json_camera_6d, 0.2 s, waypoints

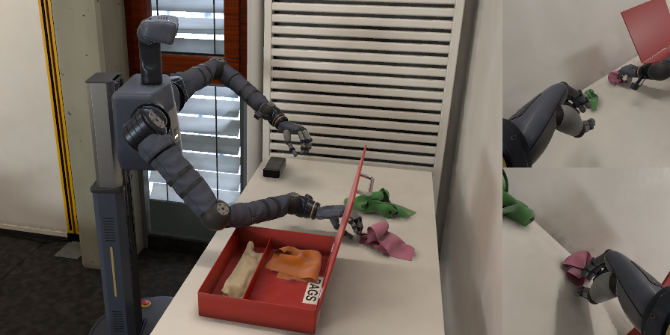R 336 212 1920, 60 80 -1, 74 -56 -37, 19, tips 15 30 125, 21 64 126, 4 64 125, -13 65 122, -28 67 109. L 180 -59 2216, 22 97 -12, -76 25 60, 20, tips 15 -29 124, 21 -64 126, 4 -64 125, -12 -65 122, -28 -67 109. Base. Camera 1747, 0 -93 -38
{"right": {"position": [0.336, 0.212, 1.920], "rotation": [0.302, -0.219, 0.928, 0.738, -0.563, -0.372], "gripper": 0.019, "thumb": [0.015, 0.030, 0.125], "index": [0.021, 0.064, 0.126], "middle": [0.004, 0.064, 0.125], "ring": [-0.013, 0.065, 0.122], "little": [-0.028, 0.067, 0.109]}, "left": {"position": [0.180, -0.059, 2.216], "rotation": [-0.613, 0.038, -0.789, -0.759, 0.247, 0.602], "gripper": 0.020, "thumb": [0.015, -0.029, 0.124], "index": [0.021, -0.064, 0.126], "middle": [0.004, -0.064, 0.125], "ring": [-0.012, -0.065, 0.122], "little": [-0.028, -0.067, 0.109]}, "base": [0.000, 0.000, 0.000]}

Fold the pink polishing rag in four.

{"right": {"position": [0.341, 0.213, 1.920], "rotation": [0.302, -0.219, 0.928, 0.738, -0.562, -0.373], "gripper": 0.019, "thumb": [0.015, 0.029, 0.125], "index": [0.021, 0.064, 0.126], "middle": [0.004, 0.064, 0.125], "ring": [-0.013, 0.065, 0.122], "little": [-0.028, 0.067, 0.109]}, "left": {"position": [0.180, -0.059, 2.216], "rotation": [-0.613, 0.038, -0.789, -0.759, 0.247, 0.602], "gripper": 0.020, "thumb": [0.015, -0.029, 0.124], "index": [0.021, -0.065, 0.125], "middle": [0.004, -0.064, 0.125], "ring": [-0.013, -0.065, 0.121], "little": [-0.028, -0.067, 0.109]}, "base": [0.000, 0.000, 0.000]}
